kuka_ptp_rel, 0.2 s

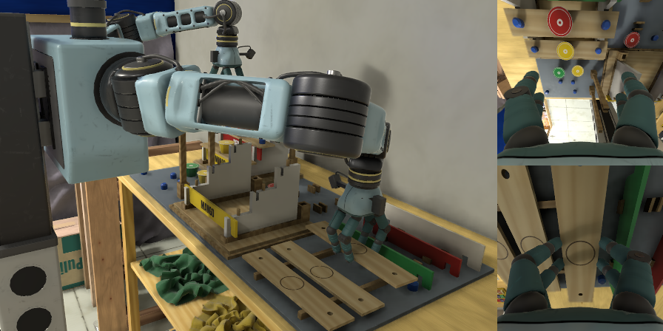R joints 100 69 -116 106 -91 73 -140, 445 -333 57, 0 0 -100, 100 -6 0, 48, tips 18 -31 131, 19 33 131, -19 33 131, -19 -32 131. L joints 111 51 -95 97 -75 100 -43, 479 231 269, 0 0 -100, 0 -100 0, 112, tips 19 66 131, 19 -66 131, -19 -66 131, -19 66 131. Torso joints 674. Base. Camera -164 -862 477, 53 79 -31, 84 -55 3

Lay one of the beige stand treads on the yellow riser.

R: PTP_REL {A1 4.07, A2 1.84, A3 3.38, A4 2.88, A5 2.61, A6 6.68, A7 0.80}
R: GRIP(33.2)
L: PTP_REL {A1 -0.01, A2 -0.03, A3 -0.01, A4 -0.05, A5 0.00, A6 0.00, A7 -0.03}
